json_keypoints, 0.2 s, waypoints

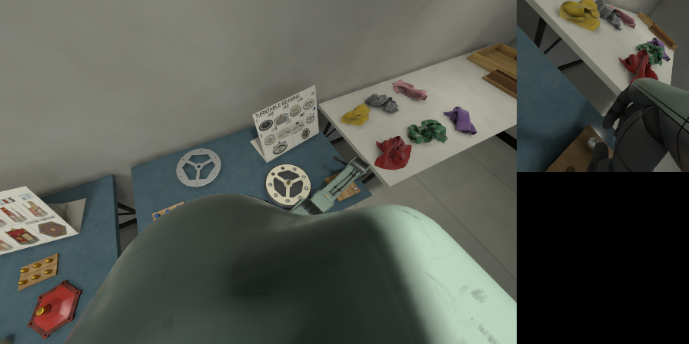R 245 -680 817, 0 0 -100, 19 -98 0, 13, tips 22 33 128, 23 79 131, 8 52 89, -14 49 80. Base. Camera 86 -30 1678, 41 -22 -89, -47 -88 0
{"arm": {"points": [245.7, -680.0, 936.8, 242.0, -664.0, 816.8, 248.2, -696.5, 816.8], "thumb": [22.1, 33.5, 128.3], "index": [23.4, 79.1, 130.6], "middle": [8.3, 52.2, 89.0], "ring": [-13.6, 48.5, 79.7]}, "base": [0.0, 0.0, 0.000]}

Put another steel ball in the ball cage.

{"arm": {"points": [245.7, -680.0, 916.6, 243.0, -664.8, 796.4, 249.3, -697.3, 796.7], "thumb": [22.2, 33.6, 128.3], "index": [23.5, 78.4, 130.5], "middle": [8.3, 52.5, 88.7], "ring": [-13.6, 48.5, 79.9]}, "base": [0.2, 0.0, 0.000]}
